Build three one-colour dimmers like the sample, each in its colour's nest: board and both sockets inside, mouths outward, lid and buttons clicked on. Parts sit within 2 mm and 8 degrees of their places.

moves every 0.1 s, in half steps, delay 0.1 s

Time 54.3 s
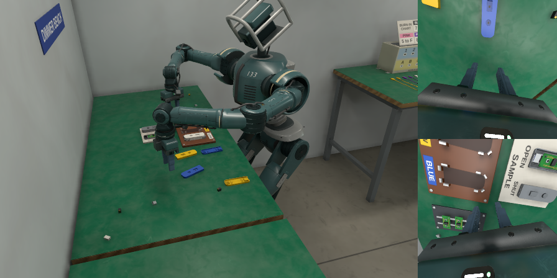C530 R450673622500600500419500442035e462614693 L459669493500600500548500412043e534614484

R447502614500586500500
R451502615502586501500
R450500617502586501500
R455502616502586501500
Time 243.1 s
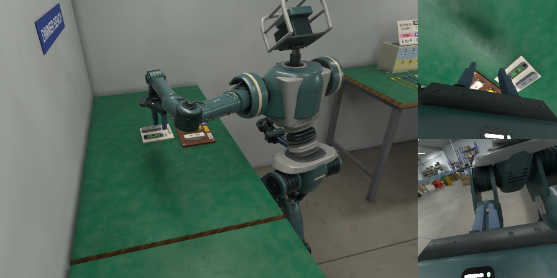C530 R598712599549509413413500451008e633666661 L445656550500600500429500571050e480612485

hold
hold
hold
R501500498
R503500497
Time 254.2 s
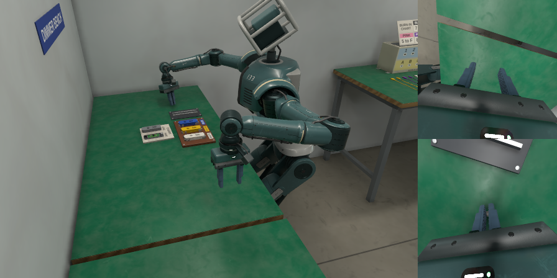C530 R443686677515598485429500430007e508623699 L514656450500600500405500470050e588612452

hold
R500500500
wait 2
R500502500
R500504500
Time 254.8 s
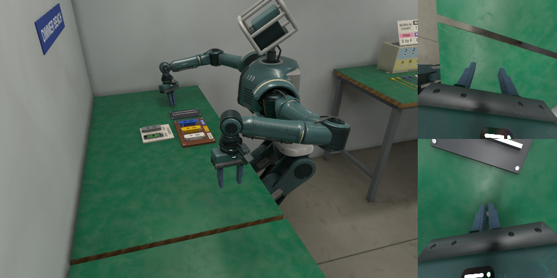C530 R443686676515598485429500430007e509623700 L514656450500600500405500470050e588612452

hold
R500502500
R500502500
R500504500
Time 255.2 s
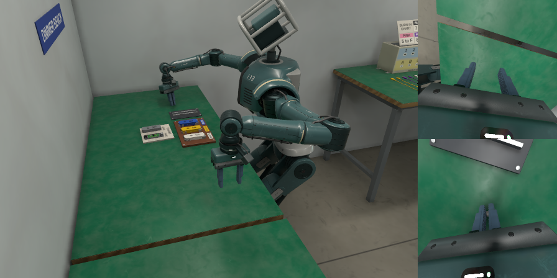C530 R443687676515598485429500430007e508623699 L514656450500600500405500470050e588612452

hold
R500502500
R500502500
R500504500
hold
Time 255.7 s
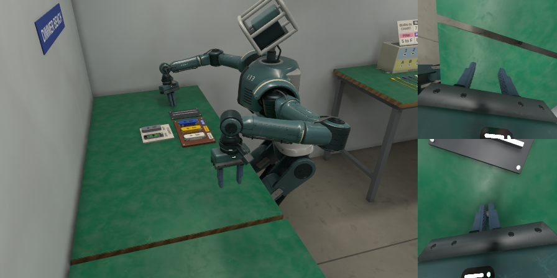C530 R443687676515598485429500430007e508623699 L514656450500600500405500470050e588612452

R500502500
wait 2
R500502500500500500508
R500500500
hold
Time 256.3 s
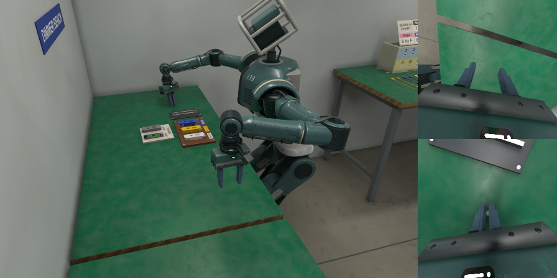C530 R443687677515598485429500430013e508624699 L514656450500600500405500470050e588612452

hold
hold
hold
R499490502
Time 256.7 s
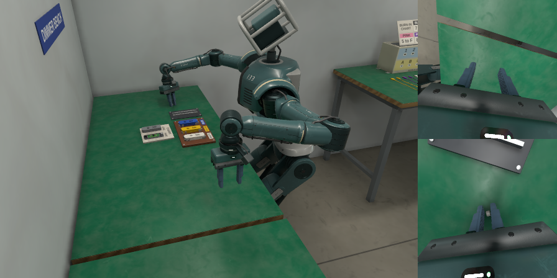C530 R443687676515598485429500430015e508624699 L514656450500600500405500470050e588612452

R498478501
R496472501500506500500
R494476500502514501513
R494488500503536503500
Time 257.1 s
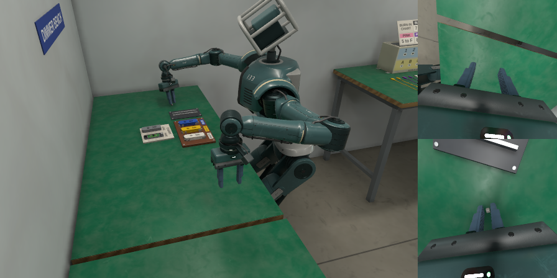C530 R442683677514598485426500432015e508622699 L514656450500600500405500470050e588612452

R494496500507562506500
R496500501511582505500
R495500503511594503500
R497500503512600502500
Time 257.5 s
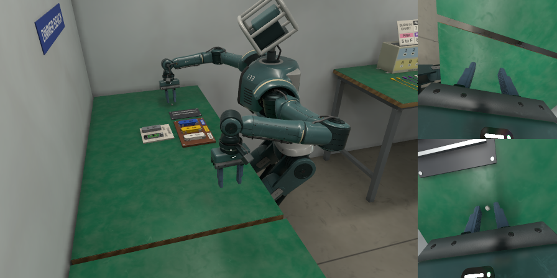C530 R441682677504599487403500477028e512622702 L514656450500600500405500470050e588612452

R497500503512600502500e507490506
R499500504513598498500
R501500504512592495500
R501502502507570496500
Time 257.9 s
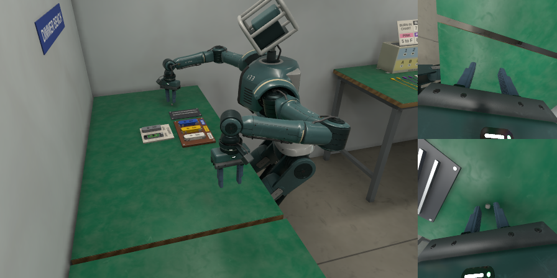C530 R441682678498600497413500549028e513620703 L514656450500600500405500470050e588612452

R500500500505544497500
R500500500502522499500
hold
hold
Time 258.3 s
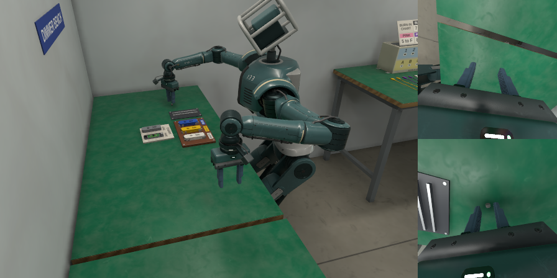C530 R441682678500600500431500572028e512620702 L514656450500600500405500470050e588612452

hold
R498510499500500500497
R496520499
R496522499500500500497
R498518499
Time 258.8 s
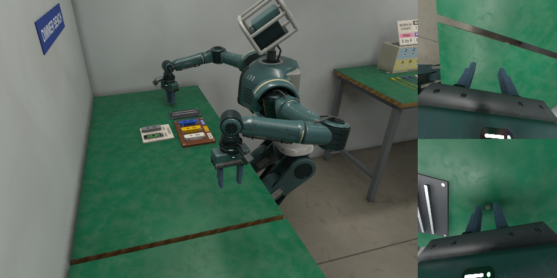C530 R440684678500600500431500572025e512621702 L514656450500600500405500470050e588612452

R500512500
R499510502
hold
hold
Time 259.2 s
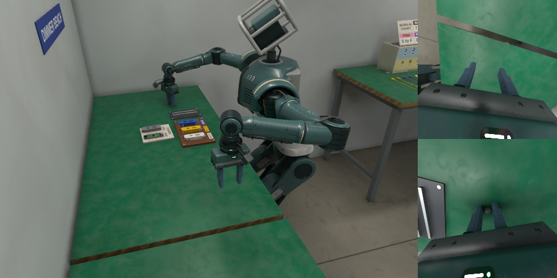C530 R440687678500600500431500572022e511622702 L514656450500600500405500470050e588612452

R501500498500498500497
hold
R500500500500500500497
hold
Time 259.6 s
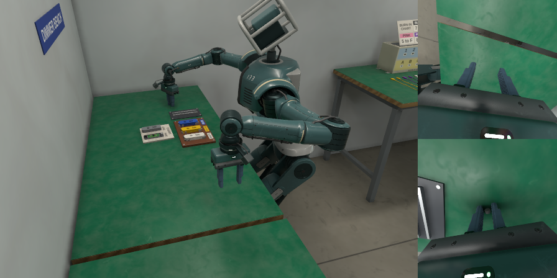C530 R440688678500600500430500572019e511622702 L514656450500600500405500470050e588612452

R500500500500500500497
hold
R500500500500500500497
hold
